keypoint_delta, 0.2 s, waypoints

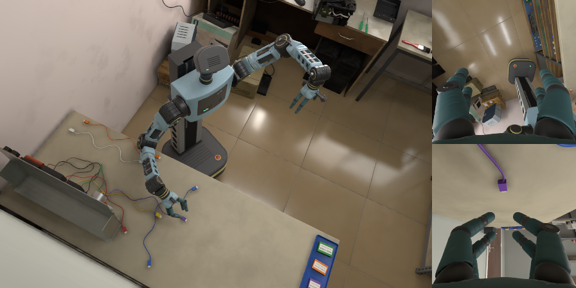R -40 1628 438, 61 66 -44, 59 -1 81, 29, tips 19 -22 131, 19 23 131, -19 23 131, -19 -23 131. L 544 1269 909, 0 100 0, -77 0 -64, 112, tips 19 66 131, 19 -66 131, -19 -66 131, -19 66 131. Base. Camera 1730, 8 89 46, 100 -8 0

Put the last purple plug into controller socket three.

R500509498506499504499500498t500500500i500499500m500500500r500500500 L500500500 B500500500
